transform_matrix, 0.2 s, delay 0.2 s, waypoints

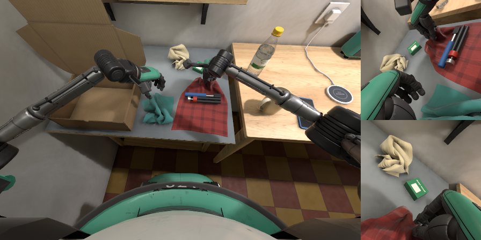R 586 -116 60, 6 0 -100, 99 -9 6, 0, tips 14 40 126, 20 54 127, 2 49 126, -13 47 122, -28 49 109. L 483 102 98, 1 0 -100, -77 64 0, 44, tips 15 -17 124, 21 -76 125, 4 -76 125, -13 -77 122, -28 -79 109. Base. Head 0 55. Camera 129 0 542, 45 0 -89, 0 -100 0
right matrix: 0.089 0.994 0.060 0.586 0.996 -0.089 -0.001 -0.116 0.005 0.060 -0.998 0.060; gripper: 0.000; thumb: 0.014 0.040 0.126; index: 0.020 0.054 0.127; middle: 0.002 0.049 0.126; ring: -0.013 0.047 0.122; little: -0.028 0.049 0.109
left matrix: -0.637 -0.771 0.007 0.483 -0.771 0.637 0.003 0.102 -0.007 -0.003 -1.000 0.098; gripper: 0.044; thumb: 0.015 -0.017 0.124; index: 0.021 -0.076 0.125; middle: 0.004 -0.076 0.125; ring: -0.013 -0.077 0.122; little: -0.028 -0.079 0.109
base: 0.000 0.000 0.000
head: 0.001 0.959

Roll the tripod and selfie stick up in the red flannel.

right matrix: 0.090 0.993 0.076 0.568 0.996 -0.090 -0.001 -0.115 0.006 0.076 -0.997 0.073; thumb: 0.018 0.073 0.111; index: 0.019 0.034 0.118; middle: 0.005 0.040 0.122; ring: -0.013 0.048 0.122
left matrix: -0.633 -0.774 0.004 0.483 -0.774 0.633 0.003 0.102 -0.005 -0.001 -1.000 0.098; thumb: 0.015 -0.018 0.125; index: 0.021 -0.075 0.125; little: -0.028 -0.078 0.109
